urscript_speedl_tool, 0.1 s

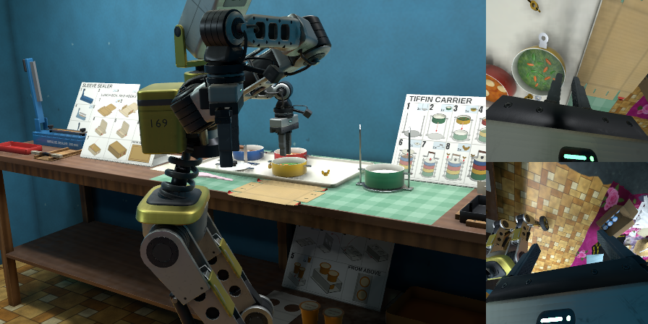R -34 232 1042, 0 100 0, -8 0 -100, 110. L 122 468 2063, 0 100 -1, -59 -1 -81, 20. Base. Camera 1349, -1 23 97, 100 5 0

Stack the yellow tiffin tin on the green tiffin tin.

speedl(in_tool([0.000, 0.000, 0.000, 0.00, 0.00, 0.00]), a=5) # right
rq_move(0) # right
speedl(in_tool([-0.070, -0.002, 0.018, 0.00, 0.00, 0.00]), a=5) # left
rq_move(210) # left
set_base([0.000, 0.000, 0.00])
